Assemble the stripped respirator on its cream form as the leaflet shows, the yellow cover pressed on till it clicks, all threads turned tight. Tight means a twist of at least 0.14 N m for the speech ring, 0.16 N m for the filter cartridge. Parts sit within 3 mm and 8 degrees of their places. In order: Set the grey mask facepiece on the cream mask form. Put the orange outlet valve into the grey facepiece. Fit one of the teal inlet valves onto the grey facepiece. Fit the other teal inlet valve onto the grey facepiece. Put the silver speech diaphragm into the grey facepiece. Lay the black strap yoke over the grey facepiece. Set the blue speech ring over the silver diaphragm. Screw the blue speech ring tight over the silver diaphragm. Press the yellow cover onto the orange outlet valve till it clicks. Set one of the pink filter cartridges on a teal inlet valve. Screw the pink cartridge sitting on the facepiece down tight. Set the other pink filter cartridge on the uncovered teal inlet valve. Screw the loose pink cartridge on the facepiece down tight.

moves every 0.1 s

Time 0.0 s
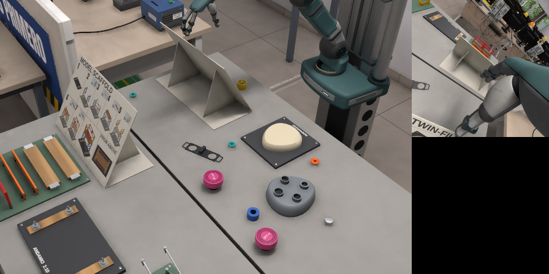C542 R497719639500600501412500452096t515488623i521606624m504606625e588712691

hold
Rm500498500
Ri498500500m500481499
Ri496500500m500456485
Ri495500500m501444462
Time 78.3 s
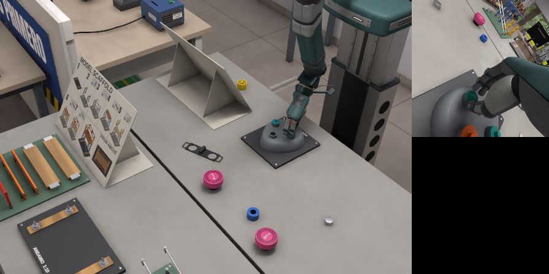C542 R578798599492600502444497417020t516529624i524564625m507565625e575664600

hold
R500499500
R500496500
R500492500
R501486501
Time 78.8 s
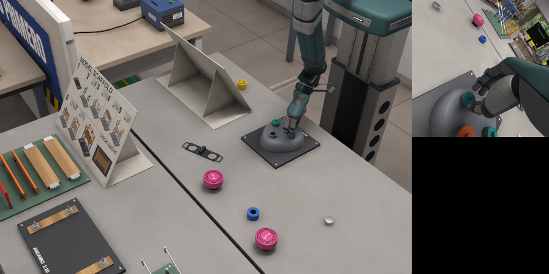C542 R578796600492600502444497417020t516529624i524564625m507565625e575662601

R500482500
R500480500
R500480500
R500488500
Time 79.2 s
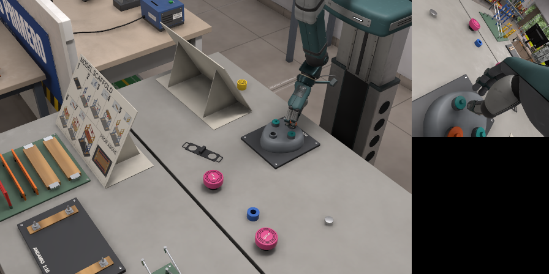C542 R578787600492600502444497417020t516529624i524564625m507565625e576653601

R500496500
hold
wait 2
Rt500496501i500506502m499496498
Rt499483502i498520503m498485486
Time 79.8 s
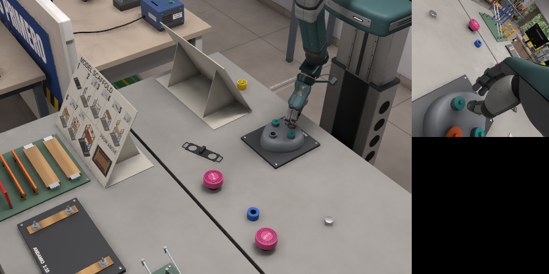C542 R578787600492600502444497417021t516529625i524565626m506564625e576652602

Rt499469501i496532501m499478466
Rt500465498i493533497m501483460
Rt500474496i494522495m501495469
Ri495511497m501500484
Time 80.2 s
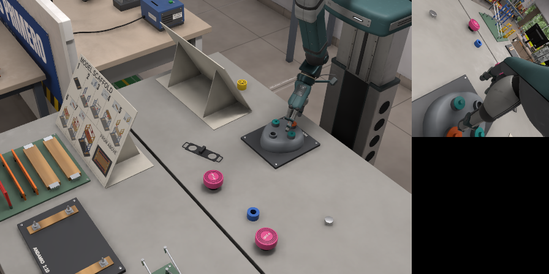C542 R578787600492600502444497417064t515494624i518602625m506542583e576652602

Rm500499494
Rm500500495
hold
hold
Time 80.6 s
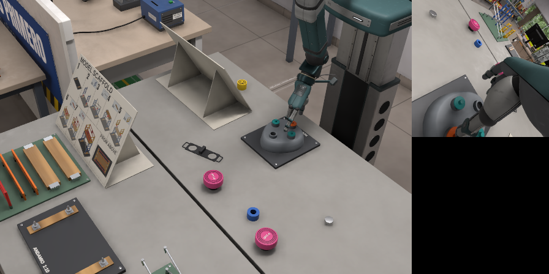C542 R578787599492600502444497417071t515488623i515606623m506543575e576652602

hold
R500490497500499500500t501519502i500481502
R501482492500497501500
R504490479500492502500t500516501i500484501
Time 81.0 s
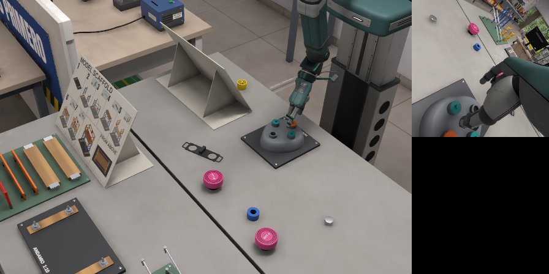C542 R578783597491600501447496415047t516504625i515589625m506543574e578648602

R507504465500488503500t500512500i500488500
R509515456500485504500t500513500i500488500
R511520452500484505500t500507500i500495500
R512517450500483506500t501518498i501484498m500500497
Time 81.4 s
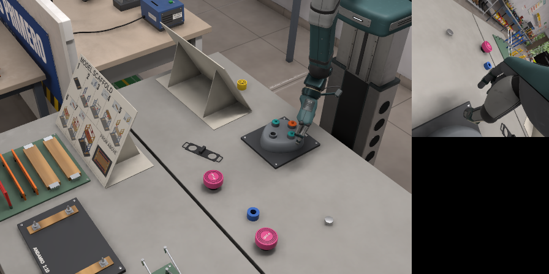C542 R582789577483599499468494405030t515516624i515578625m506543574e587651594

R513511449501483506500t500502500i500497500m500501500
R514509449501483507500t500498500m500500501
R515511448500483507500t499496501
R515513448500484507500
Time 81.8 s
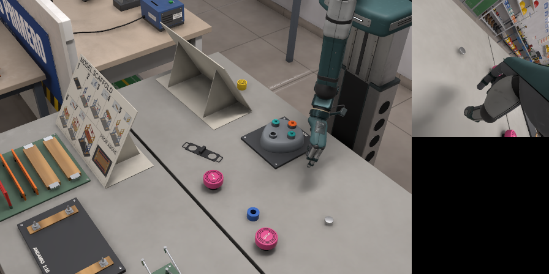C542 R587794554473596495494493400026t515518625i515575625m506543575e598655588

R515515450501484507500t500501500
R515515451501485508500
R516515450500485508500
R516511450500485508500
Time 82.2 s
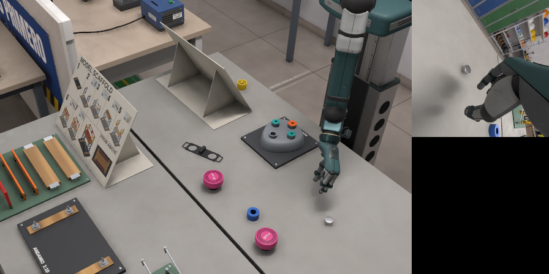C542 R593801532464593489518496402025t515519624i515575625m506543575e607665584

R516507451500485509500
R515506456500486508500
R513508463500489507500
R510514475500493504500
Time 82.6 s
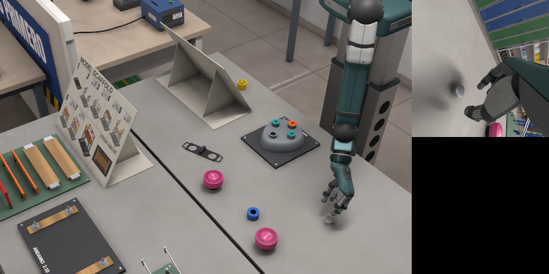C542 R597804515456588483535500406025t515519624i515575625m506543575e613674582

R506517487500496502500
R503511495
hold
R501500500499500500500
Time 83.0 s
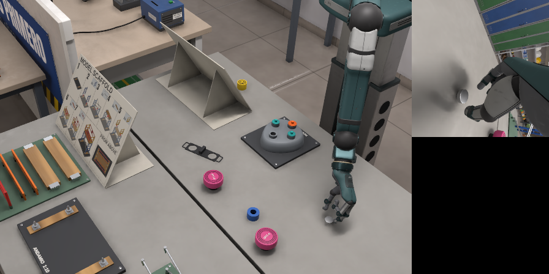C542 R599808512455587482538500408025t515519624i515575625m506543575e614680583

hold
R500501501
R500505501
R500509501
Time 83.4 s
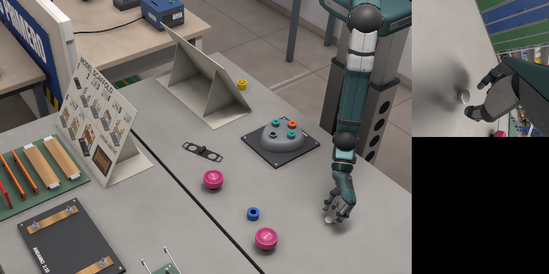C542 R599810512455587481538500408025t515519624i515575625m506543575e615681583

R500511500
R500512500
R500511500
R501509501
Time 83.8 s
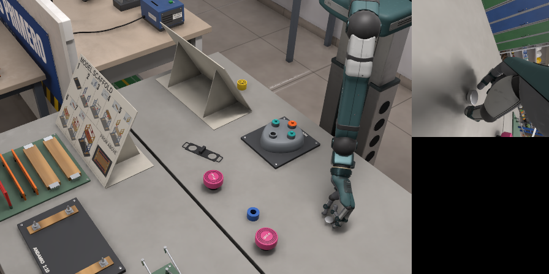C542 R599815512455587481538500408025t515519624i515575625m506543575e615687584

hold
R500501500
hold
hold
Rt500505500i500495500
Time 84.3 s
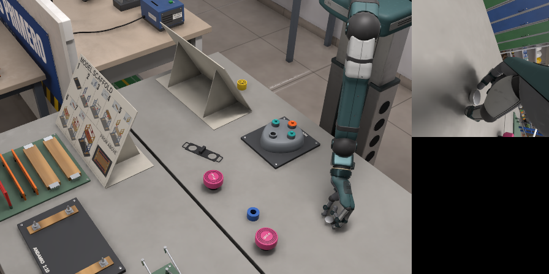C542 R599816512455587481538500408025t515519624i515575625m506543575e615688584

hold
Rt500505500i500495500
Rt500504500i500495500
Rt500504500i500495500
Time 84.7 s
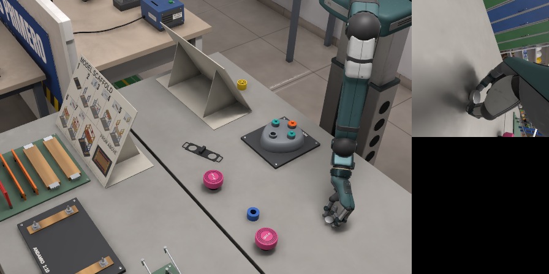C542 R599816512455587481538500408017t515524624i516569626m506543575e615688584

Rt500504500i500495500
Rt500505500i500495500
Rt500501499i500498499
Rt500505498i500494498m500500498
